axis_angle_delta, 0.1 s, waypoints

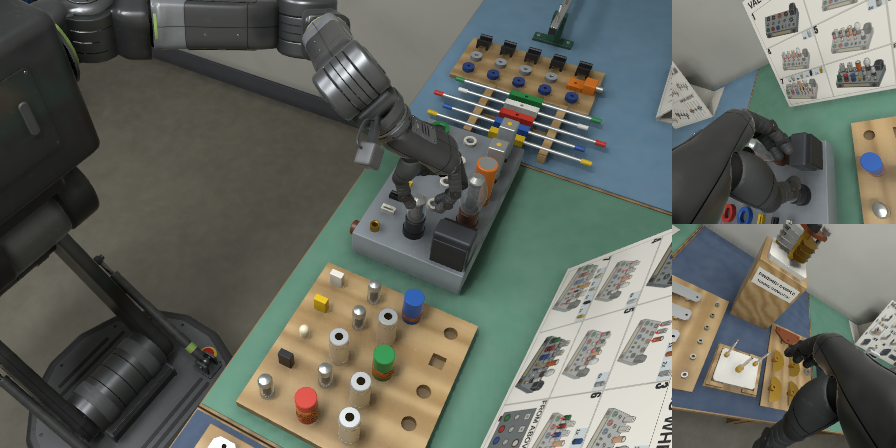R 444 -353 247, 0 0 -100, 98 -19 0, 96, tips 15 -12 123, 21 106 124, 4 106 125, -13 107 122, -28 104 102. L 565 286 171, 0 0 -100, -84 -54 0, 26, tips 15 -28 123, 23 -68 125, 6 -69 124, -10 -40 64, -21 -39 58. Base. Camera 773 -259 807, -35 54 -77, 84 54 -1

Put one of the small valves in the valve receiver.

right position: 0.0 0.0 0.0; rotation: -0.10 -0.04 0.99 0.7
left position: -1.3 -3.9 -0.6; rotation: -0.01 0.03 1.00 11.2; gripper: 3.4; thumb: -0.1 0.5 0.1; index: 0.0 -0.3 0.1; middle: 0.0 -0.3 0.1; ring: 0.0 0.0 0.1; little: 0.0 0.0 0.0
base: 0.0 0.0 0.0
